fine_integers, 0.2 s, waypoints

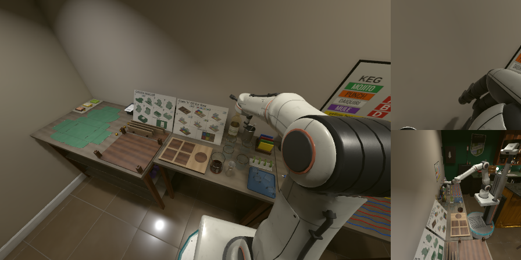R 726 -38 310, 32 -13 -94, 63 -72 31, 97, tips 22 -13 176, 23 148 176, 9 62 110, -14 58 94, -31 56 85. Base. Camera 22 176 817, 70 17 -69, 24 -97 0
72618,-3826,30999,26830,10466,3748,9670,2164,-1321,17562,2281,14793,17650,858,6165,11014,-1370,5752,9363,-3056,5569,8488,0,0,0

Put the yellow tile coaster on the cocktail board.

72607,-3821,30999,26829,10472,3748,9882,2190,-1549,17471,2109,14884,17603,858,6164,10514,-1371,5754,9366,-3006,5635,8422,-8,-18,2
